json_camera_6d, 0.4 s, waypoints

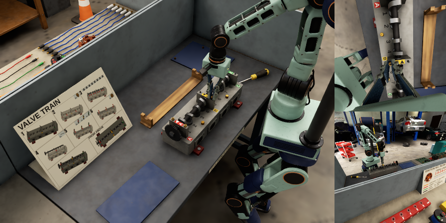R 191 -72 1419, 0 71 71, -88 -33 34, 9. Base. Camera 1140, 0 -70 -72
{"arm": {"position": [0.191, -0.072, 1.419], "rotation": [-0.474, 0.624, -0.621, -0.880, -0.334, 0.337], "gripper": 0.009}, "base": [0.000, 0.000, 0.000]}

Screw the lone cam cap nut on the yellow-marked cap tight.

{"arm": {"position": [0.191, -0.073, 1.419], "rotation": [-0.796, 0.429, -0.427, -0.605, -0.567, 0.558], "gripper": 0.024}, "base": [0.000, 0.000, 0.000]}
